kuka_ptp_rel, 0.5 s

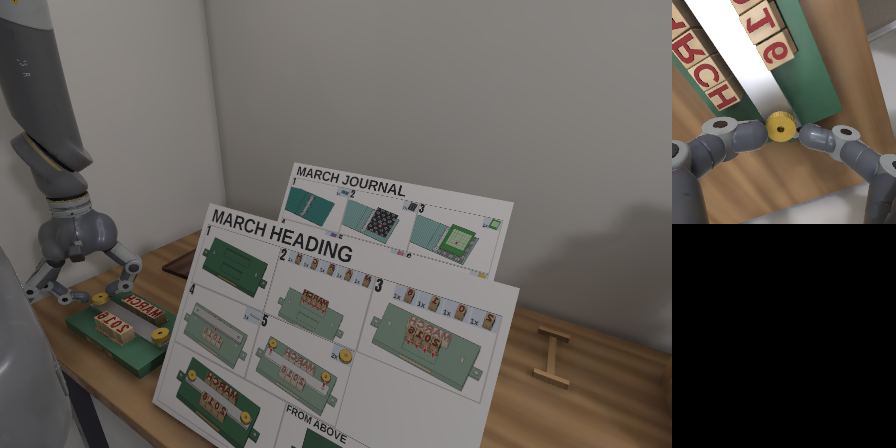R joints -54 45 11 116 -28 25 -86, 271 421 845, 0 0 -100, -95 32 0, 25, tips 0 -26 158, 30 125 157, 0 23 160, -30 122 159. Torso joints 839. Base. Camera 159 -292 1265, 67 62 -42, 69 -73 2

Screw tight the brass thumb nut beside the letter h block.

PTP_REL {A1 7.72, A2 1.56, A3 8.76, A4 0.23, A5 -16.08, A6 3.15, A7 -36.17}
GRIP(17.2)
SET_thumb({thumb_x 0.0, thumb_y 1.4, thumb_z 0.0})
SET_middle({middle_x 0.0, middle_y -5.9, middle_z 0.0})
